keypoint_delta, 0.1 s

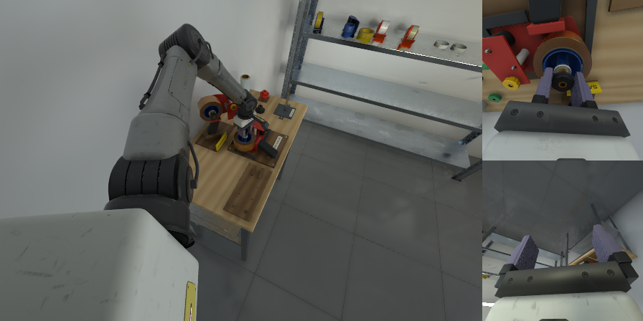R 447 365 -206, 6 99 10, -97 8 -23, 94. L 17 682 659, 0 100 0, -69 0 -72, 34. Base. Head 86 54. Camera 788, 0 81 58, 100 0 0

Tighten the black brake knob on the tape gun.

R500500500 L500500500519500532481500468 B500500500
